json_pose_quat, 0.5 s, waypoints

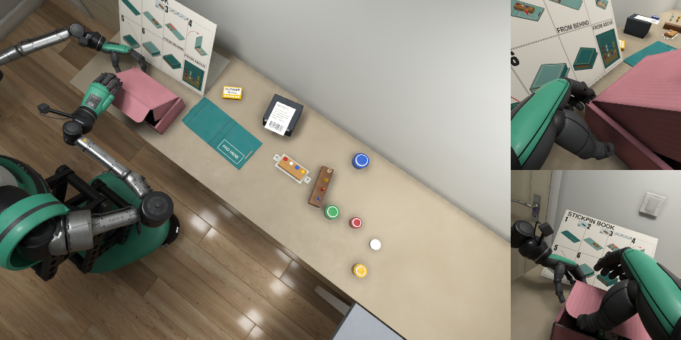R 469 44 189, 43 43 -79, 88 -1 48, 75, tips 15 2 124, 21 92 126, 4 92 125, -13 92 121, -28 93 108. L 598 97 54, -33 -58 -74, -86 50 -1, 70, tips 15 -4 125, 21 -88 125, 4 -89 126, -12 -90 122, -27 -89 109. Base. Camera 365 -671 1162, 18 13 -97, 60 -80 0
{"right": {"position": [0.469, 0.044, 0.189], "rotation": [0.018, 0.632, 0.704, 0.323], "gripper": 0.075, "thumb": [0.015, 0.002, 0.124], "index": [0.021, 0.092, 0.126], "middle": [0.004, 0.092, 0.125], "ring": [-0.013, 0.092, 0.121], "little": [-0.028, 0.093, 0.108]}, "left": {"position": [0.598, 0.097, 0.054], "rotation": [0.309, 0.463, -0.811, 0.183], "gripper": 0.070, "thumb": [0.015, -0.004, 0.125], "index": [0.021, -0.088, 0.125], "middle": [0.004, -0.089, 0.126], "ring": [-0.012, -0.090, 0.122], "little": [-0.027, -0.089, 0.109]}, "base": [0.000, 0.000, 0.000]}

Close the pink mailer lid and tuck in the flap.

{"right": {"position": [0.471, 0.043, 0.186], "rotation": [0.025, 0.630, 0.704, 0.326], "little": [-0.028, 0.094, 0.108]}, "left": {"index": [0.021, -0.089, 0.125], "middle": [0.004, -0.090, 0.126], "little": [-0.027, -0.091, 0.109]}}
